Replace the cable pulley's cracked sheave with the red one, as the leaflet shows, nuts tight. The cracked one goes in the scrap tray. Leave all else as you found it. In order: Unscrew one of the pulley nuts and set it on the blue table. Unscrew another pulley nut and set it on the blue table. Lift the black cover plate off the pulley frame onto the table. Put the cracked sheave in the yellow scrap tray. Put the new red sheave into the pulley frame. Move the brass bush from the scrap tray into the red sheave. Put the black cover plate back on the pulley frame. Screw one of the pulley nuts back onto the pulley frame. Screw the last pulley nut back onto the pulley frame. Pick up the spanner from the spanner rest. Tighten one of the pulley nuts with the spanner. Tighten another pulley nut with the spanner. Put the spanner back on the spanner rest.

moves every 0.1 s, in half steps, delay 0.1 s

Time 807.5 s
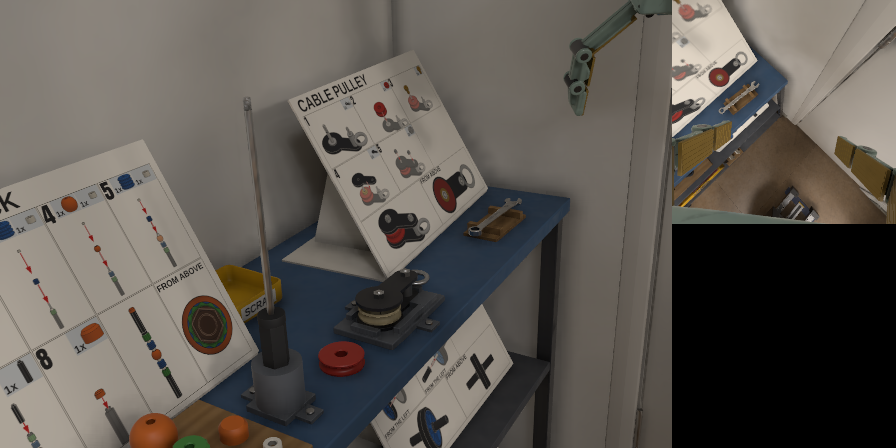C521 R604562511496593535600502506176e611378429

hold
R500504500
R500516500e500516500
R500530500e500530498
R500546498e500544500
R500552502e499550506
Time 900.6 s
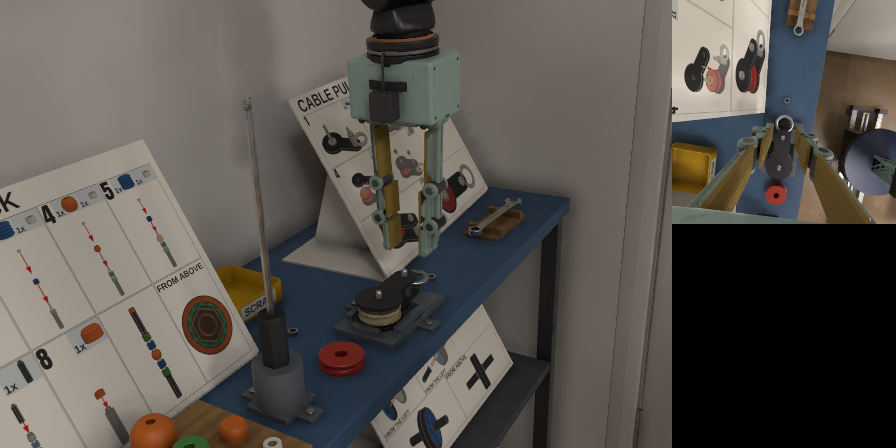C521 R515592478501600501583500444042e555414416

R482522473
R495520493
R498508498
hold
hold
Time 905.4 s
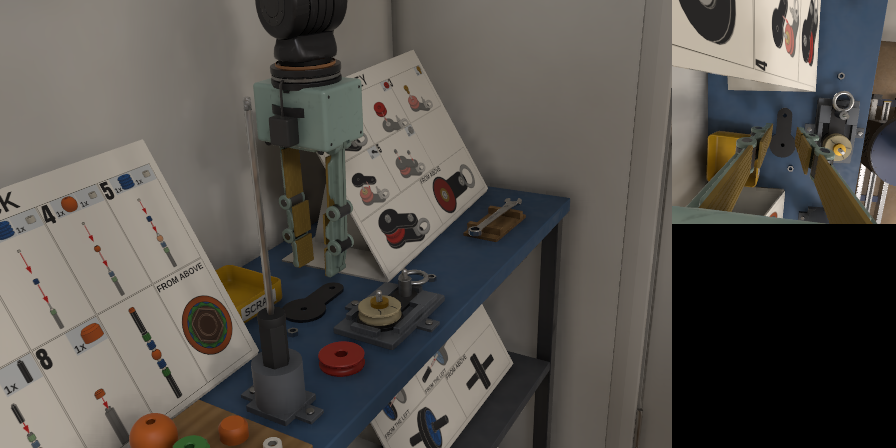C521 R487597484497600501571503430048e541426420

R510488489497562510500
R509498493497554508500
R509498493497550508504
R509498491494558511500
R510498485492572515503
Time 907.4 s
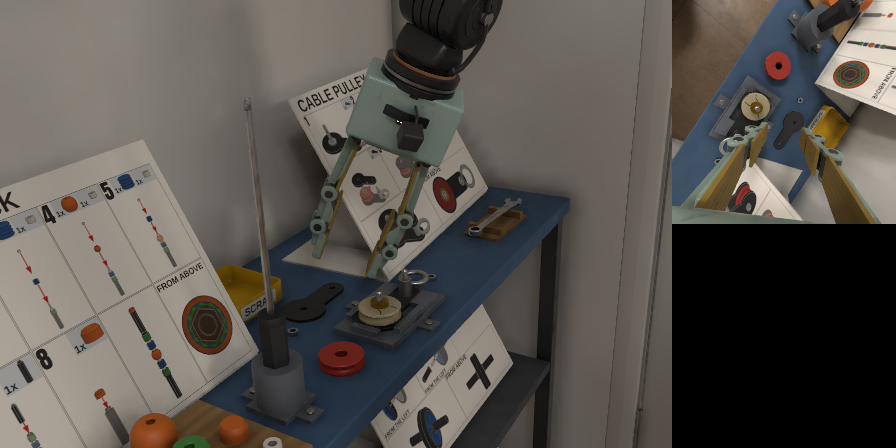C521 R498593472461591515411459520062e560411415

R507498491484544512500
R510498489480554513500
R512498486473570516500
R515498482467586519500
R517496482462596523500
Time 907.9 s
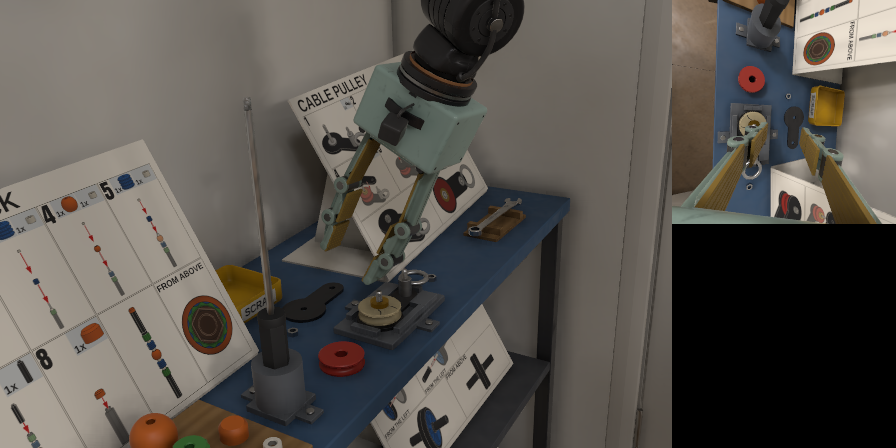C521 R500593469459589518435458563062e561409414

R519498481458600522500
R519498481458600522500
R515498480461594520500
R515500482463586519500
R510512487472564514500
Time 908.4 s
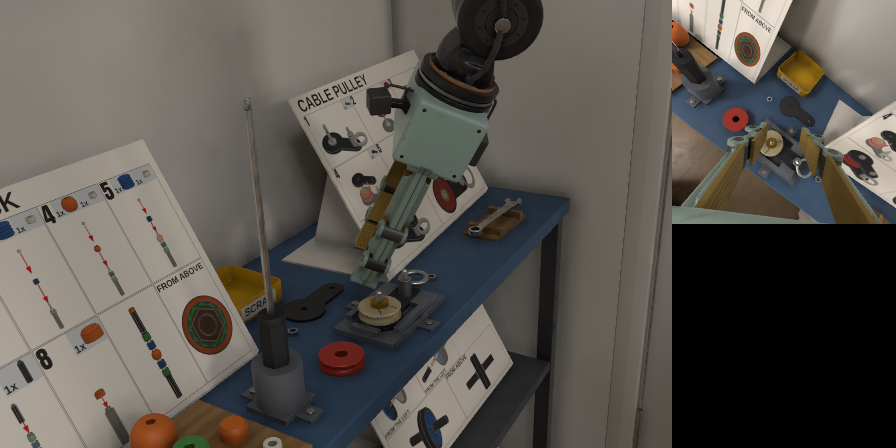C521 R505592464460589523526487596062e562406410

R507524493482538510500
R503524494491516505500
hold
hold
hold
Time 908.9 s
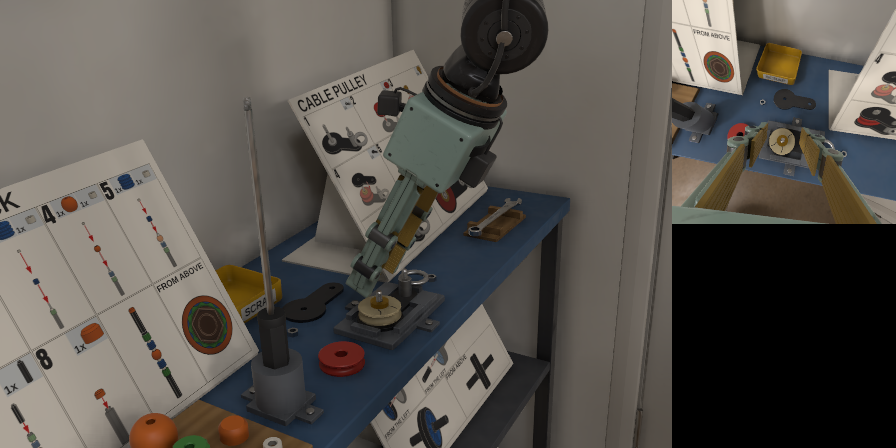C521 R506595463460589523550501586062e561408412

R500516500
R500532500
R500542500
R500536500
R500530500502500498500
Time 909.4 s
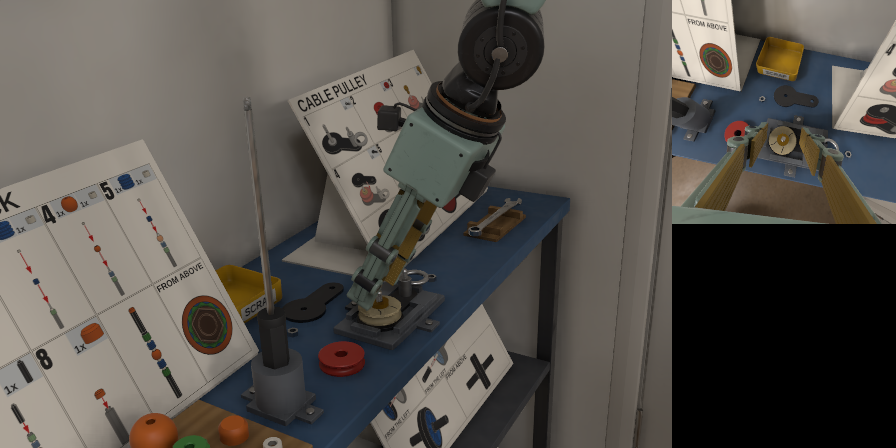C521 R506601463460589522550500587062e558414417

R502526500
R502514500
hold
R498500500
R498500500500500500460
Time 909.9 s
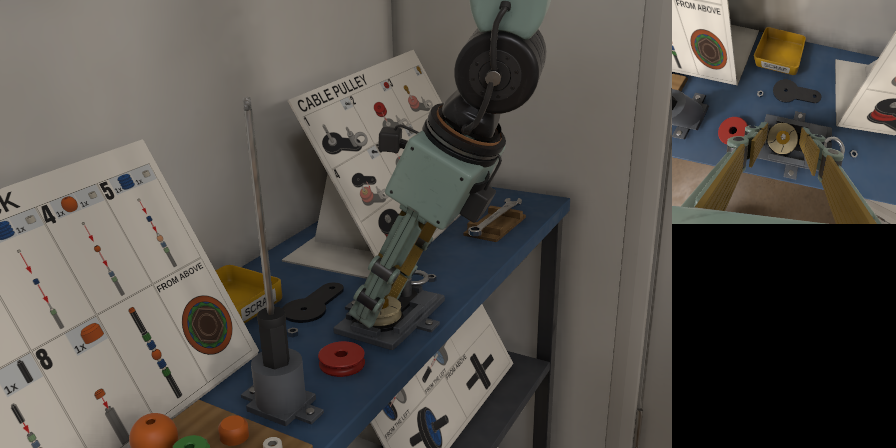C521 R506606463461589523550499587062e556416419

R500500500500500500460
R500500500500500500460
R500498500500500500490
R500500500500500500490
R500500500500500500490
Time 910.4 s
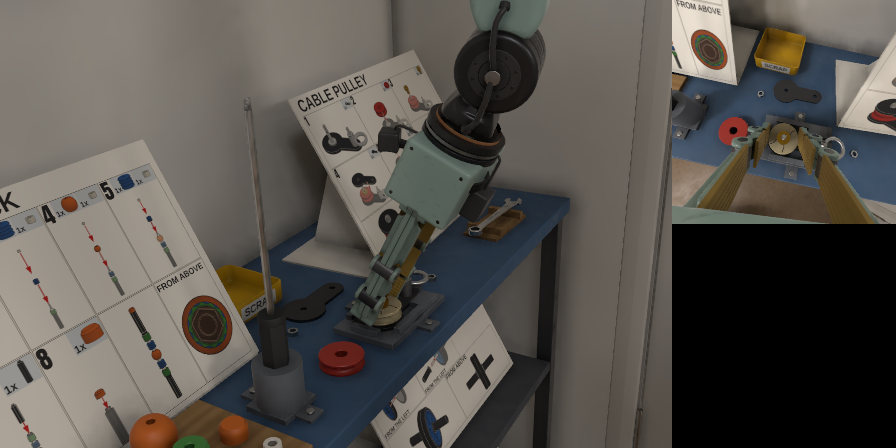C521 R506606463461589523550499587053e556416419

hold
hold
hold
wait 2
R500484500
R500466500
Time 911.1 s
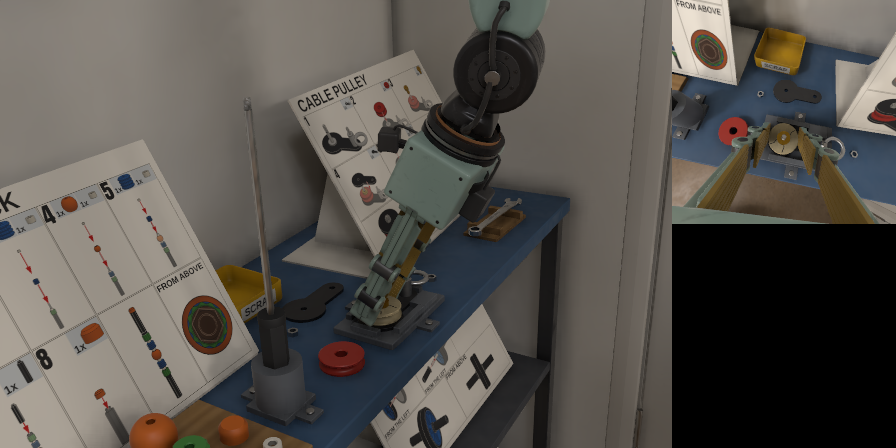C521 R506606463461589523550499587053e556416418

R500456498
R498458500498500500500
R492460503498500502500
R483462508500498502500
R457476516499492504500
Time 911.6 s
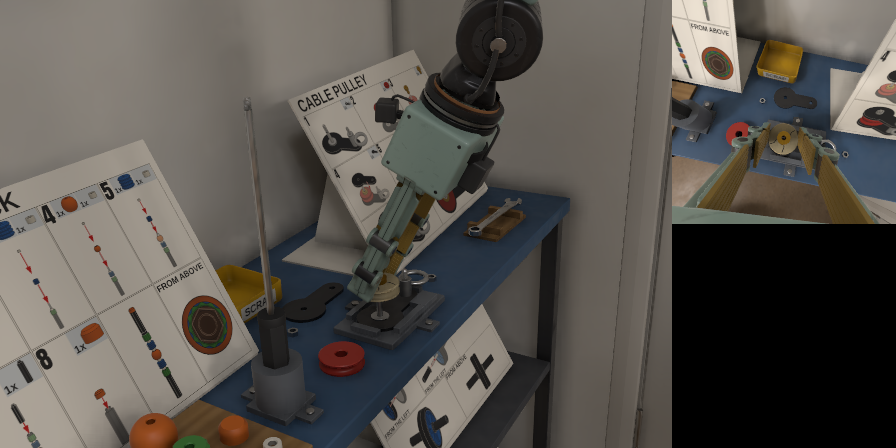C521 R505595463460589523550500587053e560408411

R432488524497488506500
R412498533497484508500
R404500536497482508500
R399500540499482506500
R397498539499480504500
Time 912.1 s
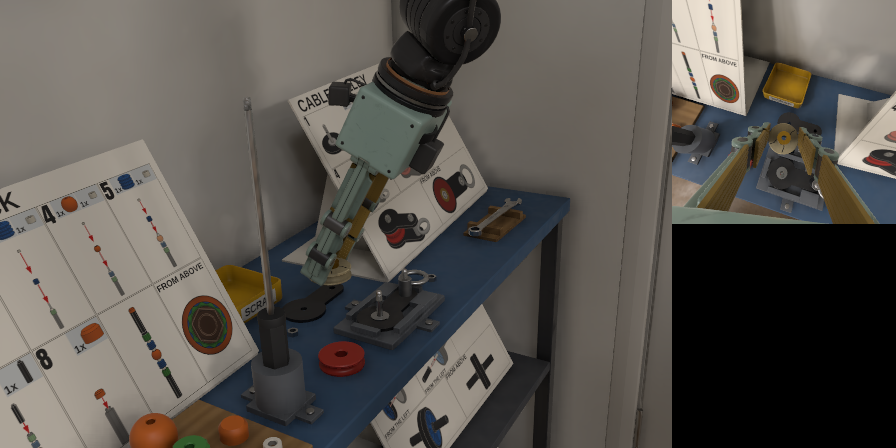C521 R488593469456588516540503592053e555412414

R397496537501480504500
R399498538504482503500
R401498538506484499500
R410502535507486497500
R436514525506490499500
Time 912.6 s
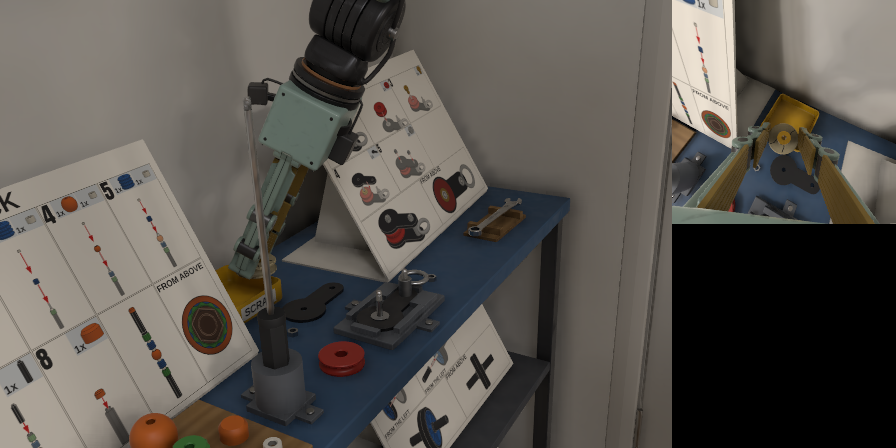C521 R461594479456589509523502597053e542425418

R466528511
R487522504
hold
hold
hold
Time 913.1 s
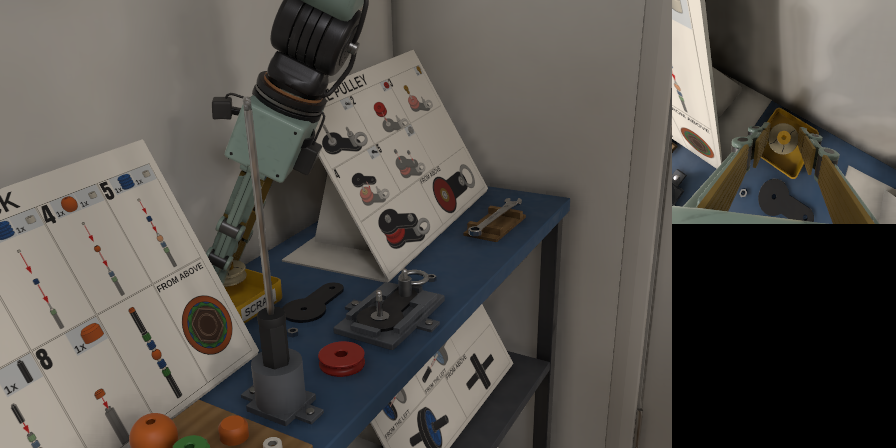C521 R454598482455589509520500598053e538429420

hold
hold
R499514504
R499530510
R499540510
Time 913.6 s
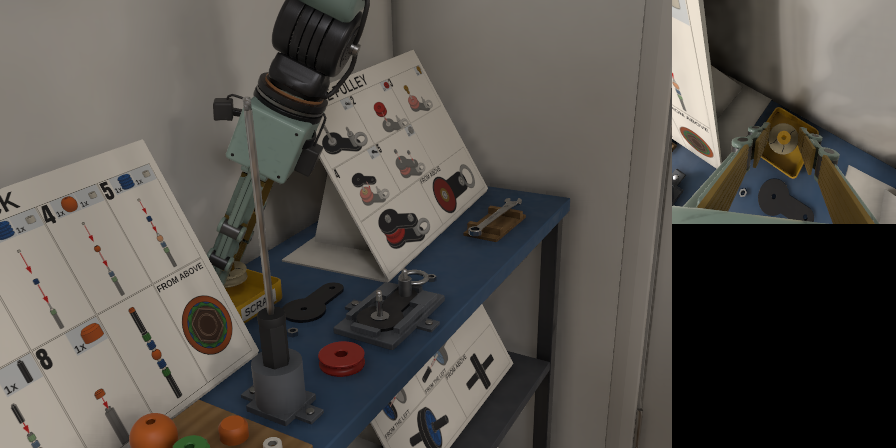C521 R454600482455589509520500598053e538429420

R499538506
R500534502
R500534500502500500510
R502522498500500500507
R500508500500500500500
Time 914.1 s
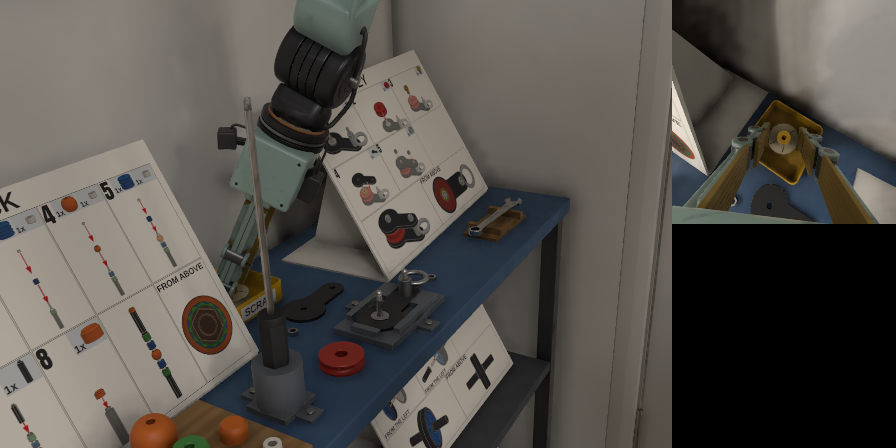C521 R454609483455589509519500598053e535437425

hold
hold
hold
hold
hold
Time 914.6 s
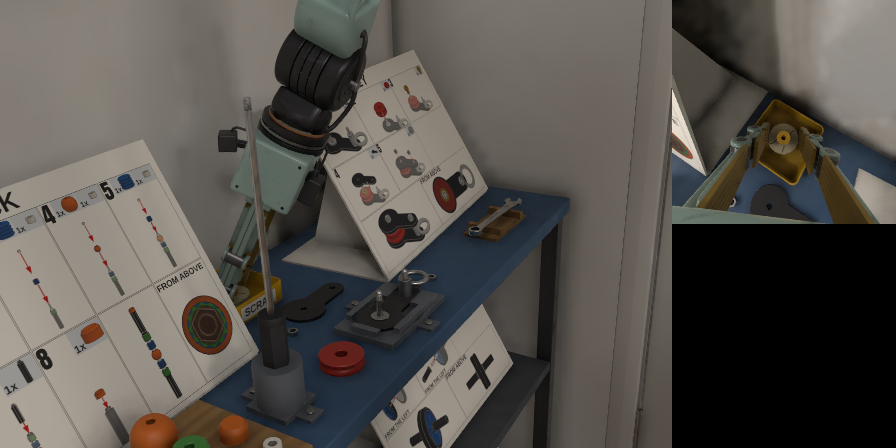C521 R454610483455589509520500598060e535437425

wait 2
R500480500
R500460498
R503442496
R507444493
R526454478498496498500
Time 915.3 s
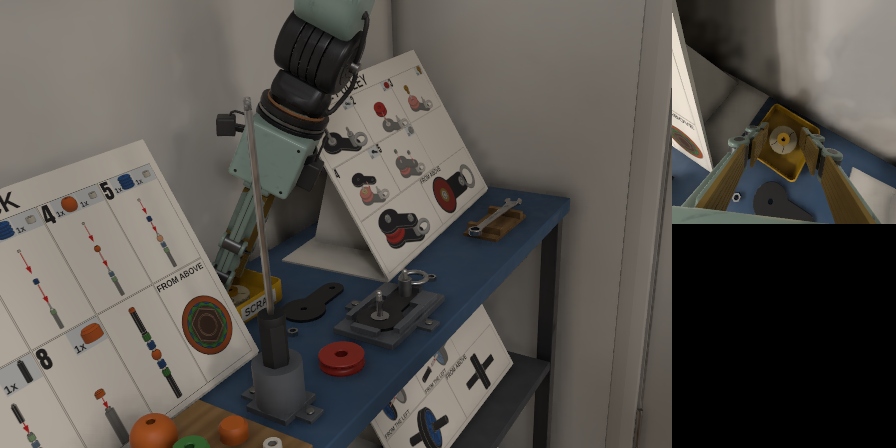C521 R454601483455589509520500598061e538430421

R547468456496494497503
R566484435497492495500
R580494421497490495504
R586498414495490495500
R588500412495488495503
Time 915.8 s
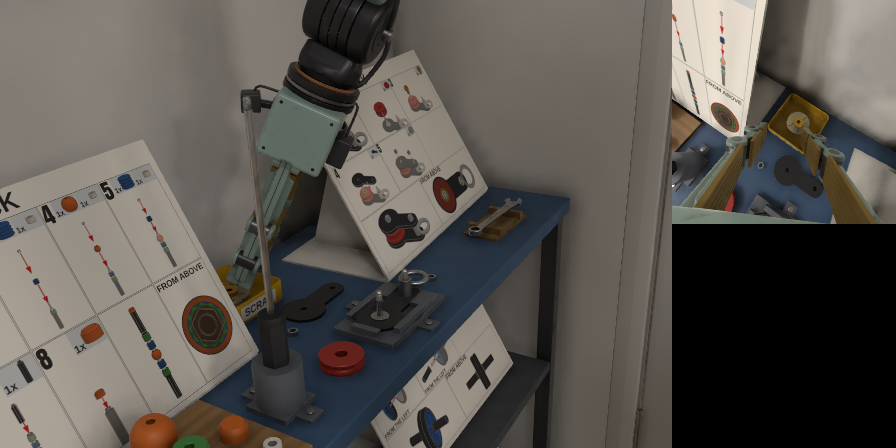C521 R469595469456590506514500599065e547418414

R584500407495486495500
R581500407497484495500
R570500411499482496500
R558502422499482496500
R536516447498486498500
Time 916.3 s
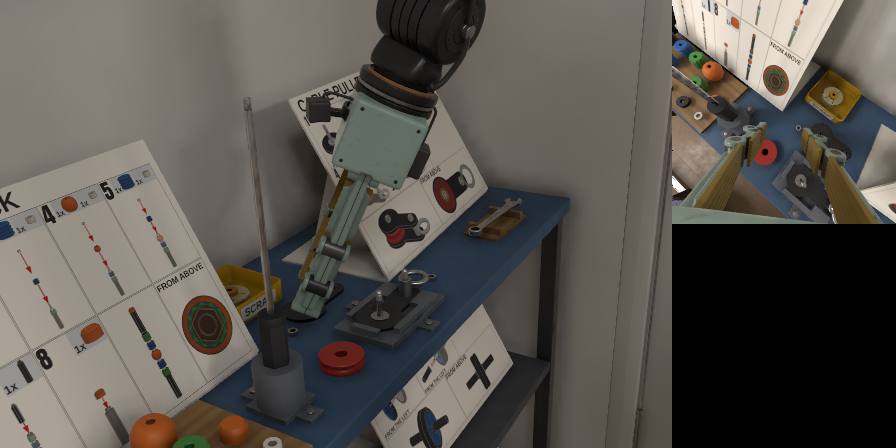C521 R488594449457590502504499600068e554410409

R519530470498492498503
R506528487
hold
hold
hold
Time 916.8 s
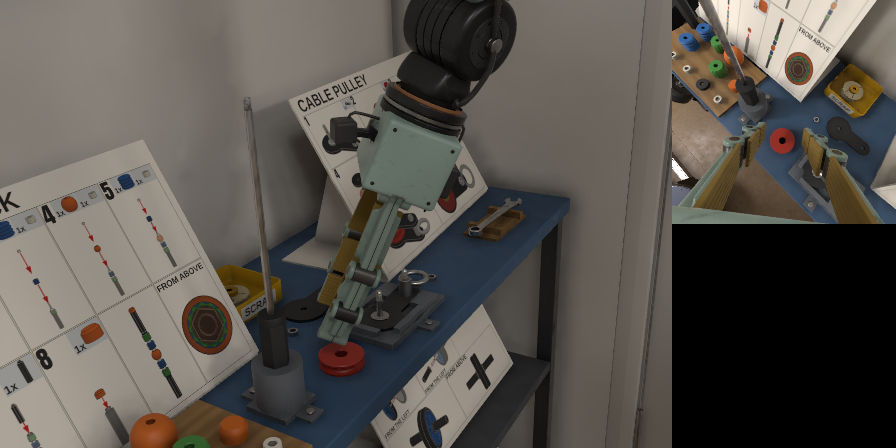C521 R493597442458591500498499600071e554410409

hold
hold
R500520500
R500538502
R500548502498500500500
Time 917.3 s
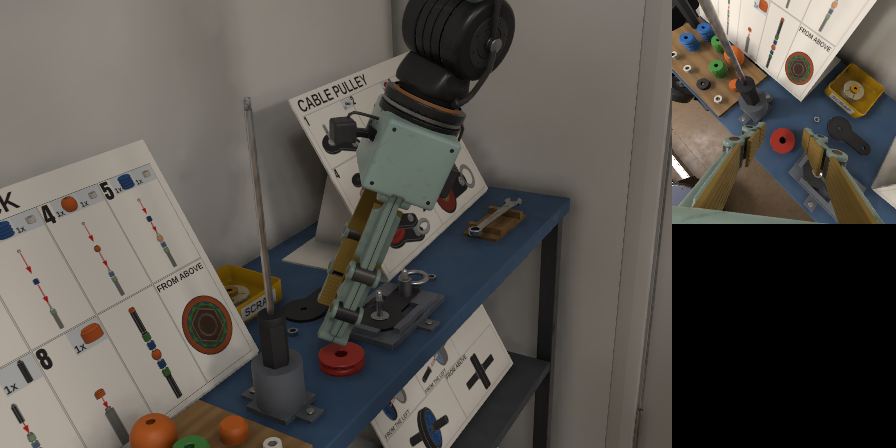C521 R493600442458591499497500600071e552413412

R502544500
R500538500
R500532500
R500516500
hold
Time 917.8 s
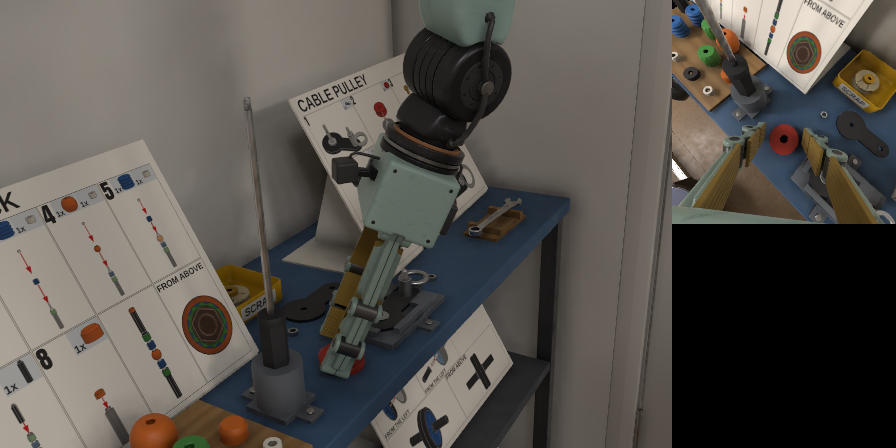C521 R493610442458591498497501600071e548420417

hold
R502500500500500500460
R500500500500500500460
R500500500500500500460
R500500500500500500460
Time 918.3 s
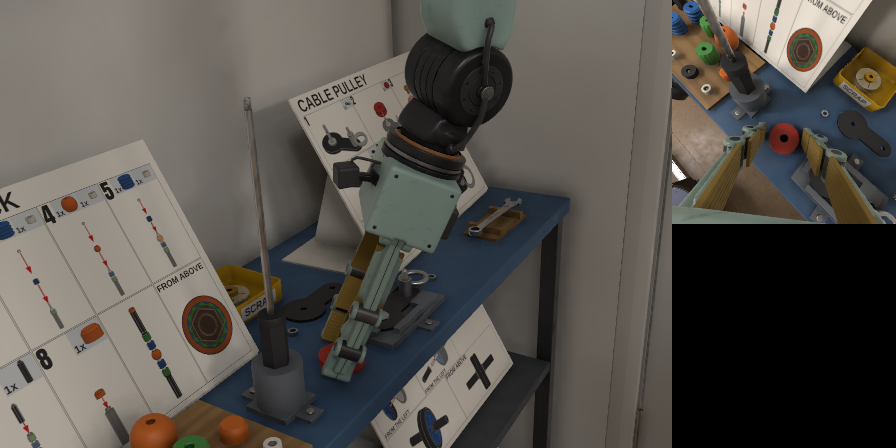C521 R493610442458591498497500600064e548420417

R500500502500500500490
R500500500500500500490
R500500500500500500490
hold
hold
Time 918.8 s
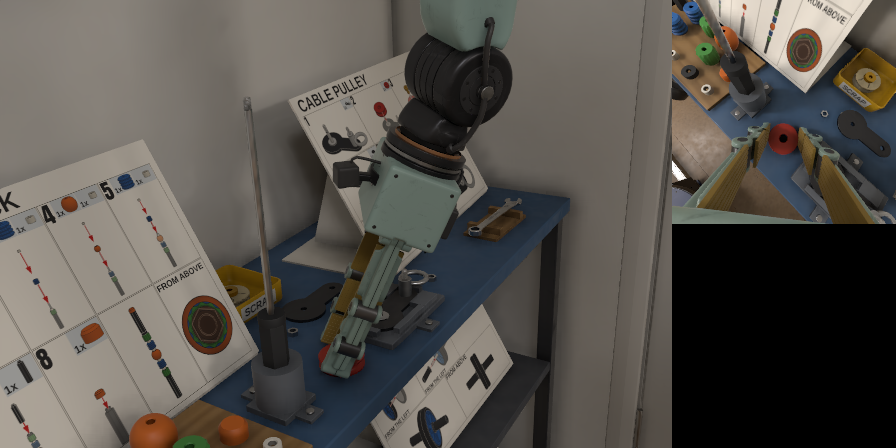C521 R493610442458591499497500600054e548420417

hold
hold
R500478500
R500454500
R502434500
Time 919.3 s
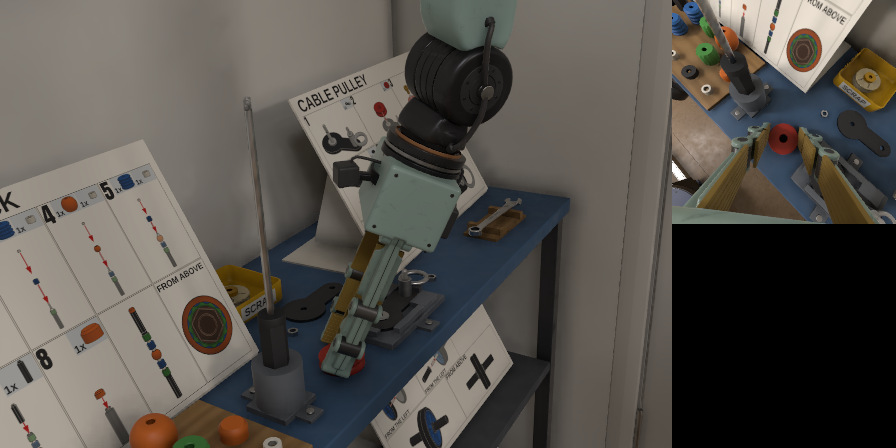C521 R493609442458591499497500600053e549419417

R503432508500504500500
R518442529500514500500
R534458556500526500500
R550478582500536500500
R557492591500542500500
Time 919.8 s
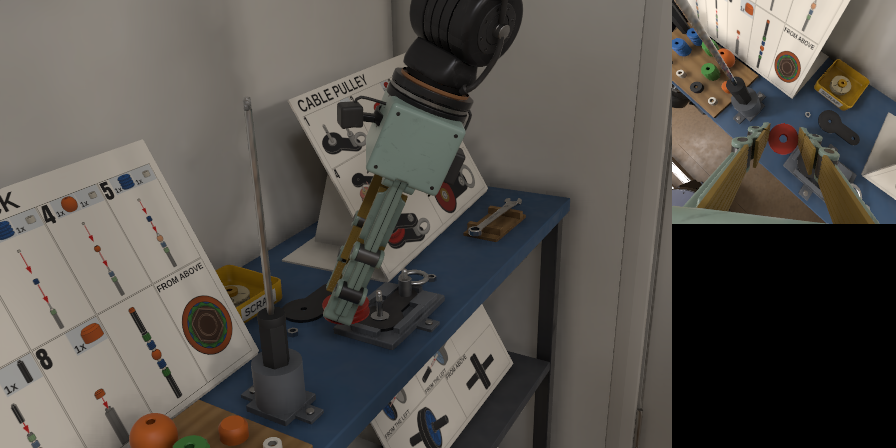C521 R497593450458591504510500599053e560407410

R546508573502534500500
R528518545502522498500
R511514520
R503506507
hold
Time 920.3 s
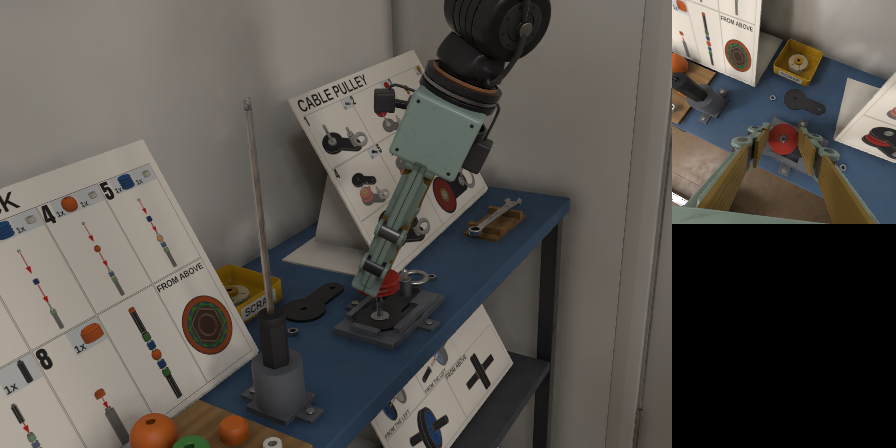C521 R506595463460591512531501595053e563409415

hold
R500510498
R500520498
R500532500
R500534500
